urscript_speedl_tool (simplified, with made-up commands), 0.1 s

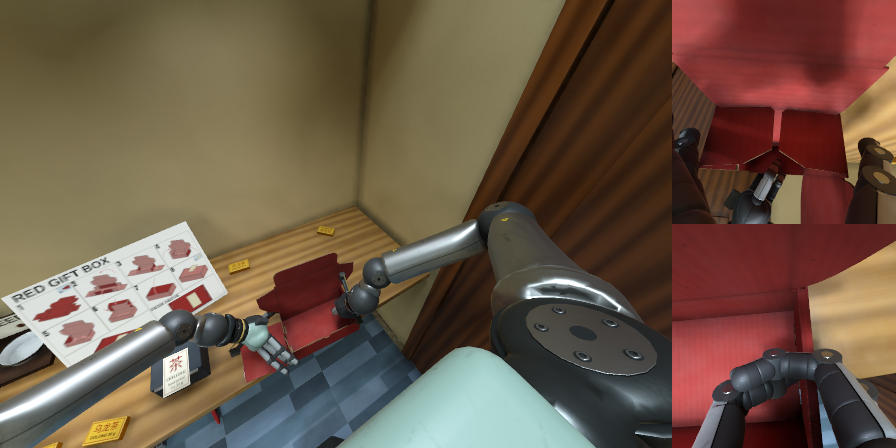R 24 731 408, -19 90 39, 90 1 43, 3, tips 0 9 130, 23 -22 96, 0 31 148, -23 31 145. L -160 730 322, 61 74 28, -42 0 91, 126, tips 0 85 139, 23 -103 129, 0 -90 139, -23 -103 128. Base. Camera 1549, 0 66 76, 100 0 0

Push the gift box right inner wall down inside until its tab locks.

right: speedl(in_tool([0.000, 0.000, 0.000, 0.00, 0.00, 0.00]), a=5)
right: rq_move(250)
right: set_thumb([0.000, -0.103, 0.073])
right: set_index([0.000, -0.006, -0.013])
right: set_middle([0.000, 0.043, 0.004])
right: set_ring([0.000, 0.073, 0.014])
left: speedl(in_tool([0.000, 0.000, 0.000, 0.00, 0.00, 0.00]), a=5)
left: rq_move(0)
left: set_thumb([0.000, 0.000, 0.000])
left: set_index([0.000, 0.000, 0.000])
left: set_middle([0.000, 0.000, 0.000])
left: set_ring([0.000, 0.000, 0.000])
set_base([0.000, 0.000, 0.00])
